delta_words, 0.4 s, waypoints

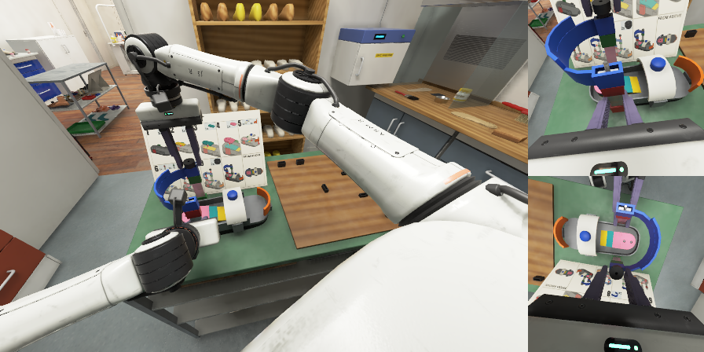R -216 309 406, 1 100 0, -97 1 -24, 40. L -184 430 283, -18 70 69, 97 0 25, 27. Base. Head -35 42. Camera 523, 0 67 75, 100 0 0

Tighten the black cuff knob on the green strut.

R right 0 tipnear 1 ccw 45 L right 0 tipaway 0 close 27 B500500500 E501500
